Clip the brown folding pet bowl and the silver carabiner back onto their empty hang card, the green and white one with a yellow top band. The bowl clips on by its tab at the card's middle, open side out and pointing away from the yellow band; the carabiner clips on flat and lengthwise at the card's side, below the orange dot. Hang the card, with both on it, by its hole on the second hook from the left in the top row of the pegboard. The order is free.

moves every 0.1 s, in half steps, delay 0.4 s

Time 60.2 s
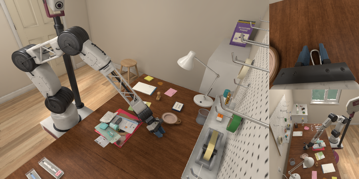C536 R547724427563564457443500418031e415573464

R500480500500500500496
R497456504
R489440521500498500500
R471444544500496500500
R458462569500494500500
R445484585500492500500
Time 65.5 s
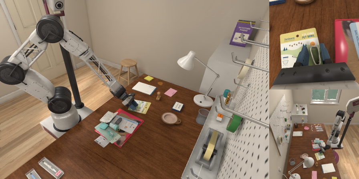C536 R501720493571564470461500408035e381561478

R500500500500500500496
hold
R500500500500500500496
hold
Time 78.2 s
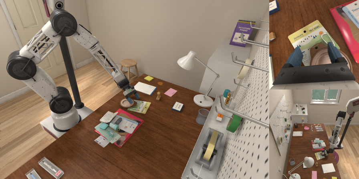C536 R499715510551565444425500433080e396555491

R491518509502526502500
R495534503500514500500
R498536502500506500500
R498532500
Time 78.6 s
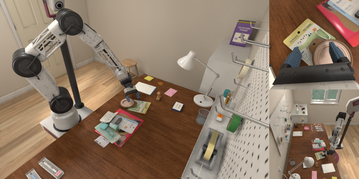C536 R497715512534567434412499453084e401555495

R500526500
R500522500
R500528498
R499534494
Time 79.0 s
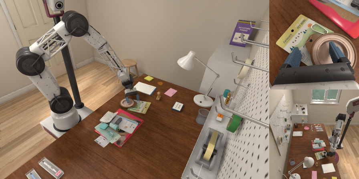C536 R496722513527567431407499462084e408559500

R499536492
hold
hold
hold
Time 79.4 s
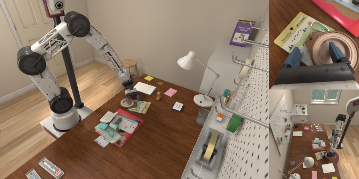C536 R496723514526567430407497462084e410560502

R497514490
R497492490
R503468490503496496500e465484475
R505450495503490496496
R507464495502480498500
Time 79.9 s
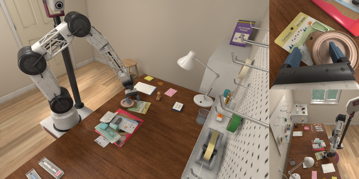C536 R496723514526567430407497462084e410560502

R509486491500470498494
R512498488500464498500
R512500488500462498494
R514498488500462500500
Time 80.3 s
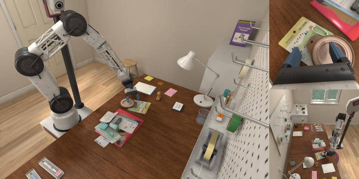C536 R497717513529567432409498459084e404557498

R514498488500462500495
R512500490500464498500
R510498489500464498496
R510498489500462500500
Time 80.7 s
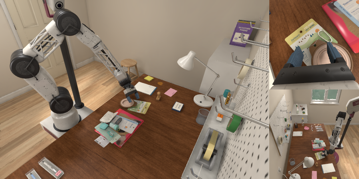C536 R499716510548567443424499435072e396555491

R510498489500462500497
R509500491500466498500
R507500493500472498500
R505508493500480500500
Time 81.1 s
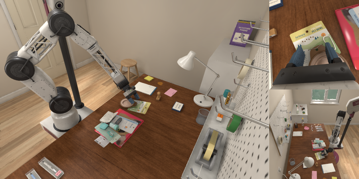C536 R502715507562567458444500417063e389555485

R503512496500490500500
R502510498500496500500
hold
R500500500
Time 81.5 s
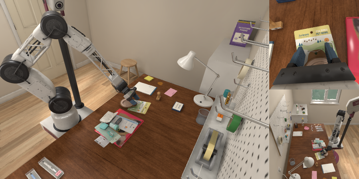C536 R504715506570566473464500407060e384557481

hold
R500502500
R502510502500498500500
R502518502500496500500
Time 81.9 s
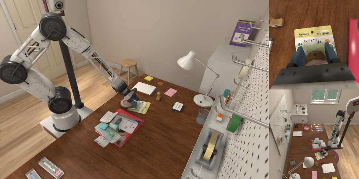C536 R504717505571567476469500405060e383558480

R502520502
R502518500
R500512500
hold
hold
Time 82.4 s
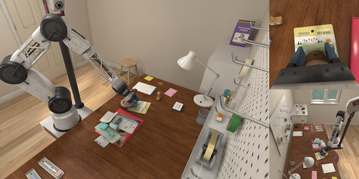C536 R504720506571567478470500405060e384560480

R500498500500500500494
hold
hold
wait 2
R500500500500500500494
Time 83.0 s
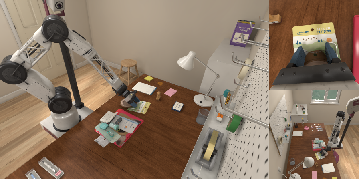C536 R504722506571567478470500405060e385561481

hold
R500500500500500500494
hold
R500500500500500500494
